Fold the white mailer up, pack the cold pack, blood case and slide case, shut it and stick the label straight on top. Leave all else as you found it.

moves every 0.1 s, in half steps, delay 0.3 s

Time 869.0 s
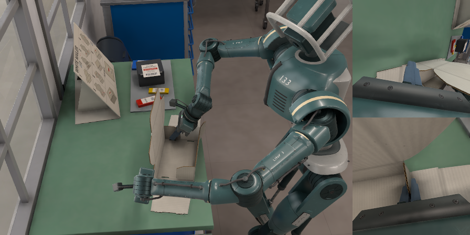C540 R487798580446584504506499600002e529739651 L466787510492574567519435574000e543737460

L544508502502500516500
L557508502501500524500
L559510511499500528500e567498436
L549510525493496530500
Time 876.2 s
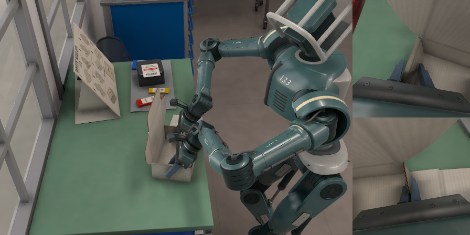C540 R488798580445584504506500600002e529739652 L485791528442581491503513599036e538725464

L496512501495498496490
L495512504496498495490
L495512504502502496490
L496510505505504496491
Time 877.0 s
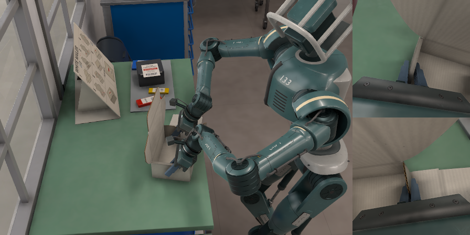C540 R487798581445584504506499600002e529739652 L485791527442581501509506599013e541725459

L493504498497494500495
L493504498497492500500
hold
L493504498497492500508
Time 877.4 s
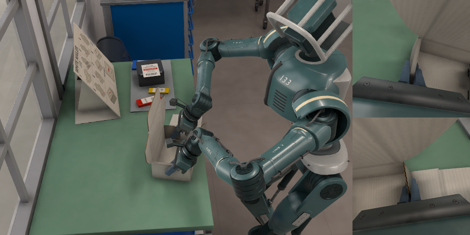C540 R487798581445584504506499600002e529739652 L485791528443582509515499599009e544725456

L487512500497494500500
L477524503497500500500
L476534505499502498508
L485544504499500498500
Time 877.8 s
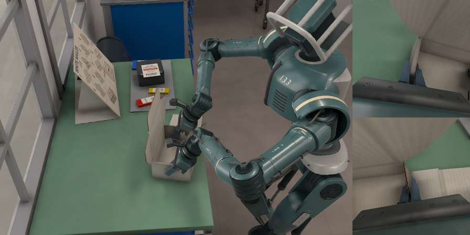C540 R487798581445584504506499600002e529739652 L485791528443582509514499599009e544725456

L491542502
L496542501
L497540502
Le491512514
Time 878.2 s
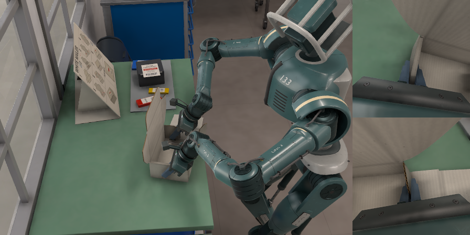C540 R487798581445583504506499600002e529739652 L482795528444582511518499598010e543727457

L497538502
hold
hold
hold
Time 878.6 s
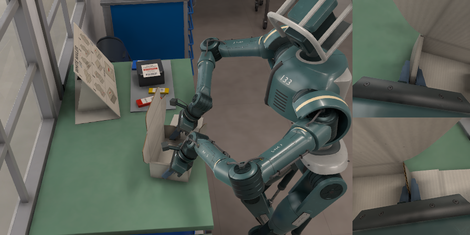C540 R487798581445583504506499600002e529739652 L482795528444582511518499598010e543726458

R512498483485496497510 L497532502498496501490
R518484474471496502518 L497528502498496501504
R516472465462496506500 L496522501
R504474472463498508516 L496518501
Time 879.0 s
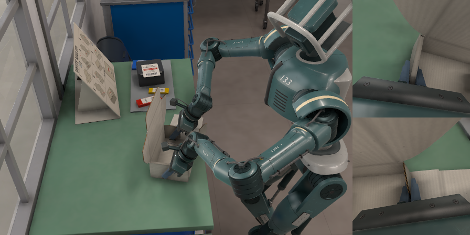C540 R487798581445583504506500600002e529739652 L482795528445583511518499598010e543726458

R495484471466498508500
R491492469473498508506
R482498466496498508500 L496518501500498503500
R470502465520498507500
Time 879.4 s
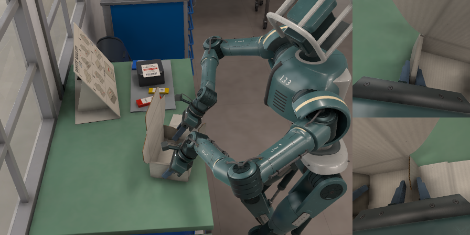C540 R490793575441579482504525597031e533741658 L482795528445583510517499599009e543726458

R461504472525504503500
R461502485517508499500
R491486502509506498500
R525468513500504497491
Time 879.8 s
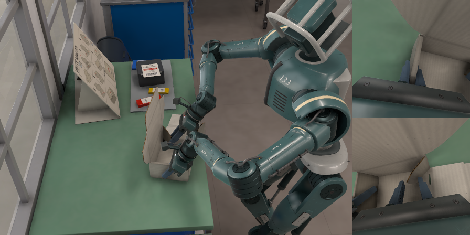C540 R486792567437576483502523597035e531742653 L482795528445583509517500599009e542726458

R542458526483506485500
R545452536467510473484
R548456543455516461500
R556466547446518453492
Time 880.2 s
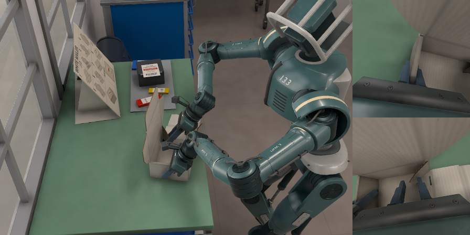C540 R487787568438578489507520598027e528740648 L482795528445583509517500599009e542726458

R576484543441520449500
R595502538441520449491
R606514527441520449500
R606520517445518451500
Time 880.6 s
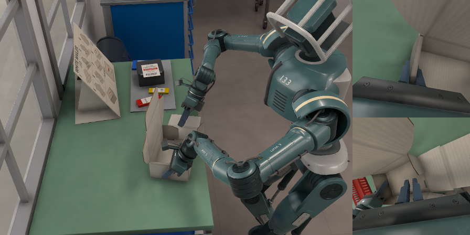C540 R499778578461585465529547583009e538737666 L482795528445583509517500599009e542726458

R589528505459514463500
R566540495476508478500
R538564494490504490500
R507578500498500497500
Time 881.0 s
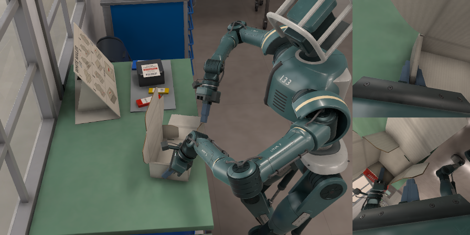C540 R524782583484573434561560551000e564737687 L482795528445583509517500599009e542726458

R483556508500498500500
R466526518501498502500
R453508524501496504500
R443500524503492508500e483488498
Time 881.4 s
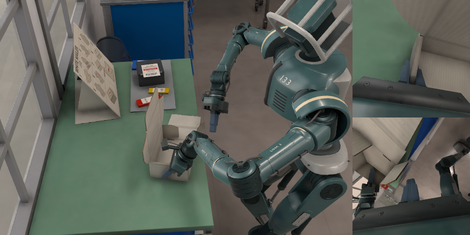C540 R527795583486571431564560548000e567741687 L482795528445583509517500599009e542726458

R438496517507490510500
R436496506510486510500
R441496485515482513500
R446494466521476517500
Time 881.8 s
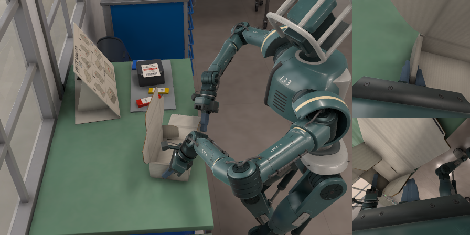C540 R518796587486571431559562552000e565740687 L482795528445583509517500599009e542726458

R459492450525472513500
R473492442527470509500
R488496439528468501500
R501498436525470493500
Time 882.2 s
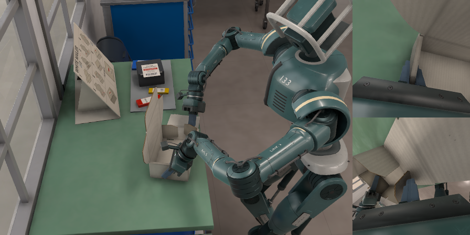C540 R506795583489578439543559568000e555742681 L482795528445583509516500599009e542726458

R521504441521478489500
R532502456517488487500
R512484493510496490500
R491464524
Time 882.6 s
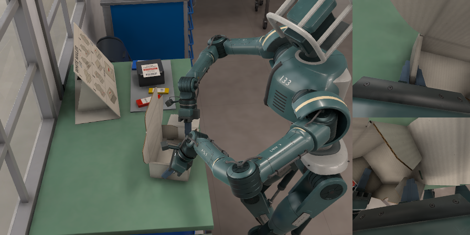C540 R505793569502589454526544586000e538742664 L482795528445583509516500599009e542726458

R479448549
R479444561
R484452571496504501500
R488468577491508502500
